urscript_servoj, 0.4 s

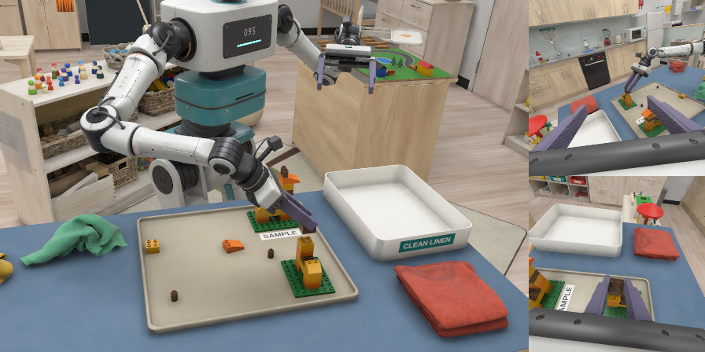R joints 39 60 -42 92 -84 53 -41, 564 -256 151, 43 59 -68, 80 -60 -1, 30. L joints 15 47 -2 140 -100 61 -9, 417 96 349, 49 -80 -34, -85 -52 -1, 128. Torso joints 383. Base. Camera 1082 -1072 783, -55 69 -48, 77 64 4
servoj([0.6798, 1.0422, -0.7357, 1.6060, -1.4645, 0.9293, -0.7158]) # right
rq_move(194) # right
servoj([0.2627, 0.8142, -0.0423, 2.4362, -1.7396, 1.0710, -0.1503]) # left
rq_move(0) # left
set_torso([0.383])
set_base([0.000, 0.000, 0.0000])

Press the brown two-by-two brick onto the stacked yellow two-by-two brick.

servoj([0.6647, 1.0379, -0.7393, 1.6003, -1.4723, 0.9082, -0.7206]) # right
rq_move(254) # right
servoj([0.2638, 0.8141, -0.0433, 2.4360, -1.7405, 1.0712, -0.1495]) # left
set_base([0.000, 0.000, -0.0001])
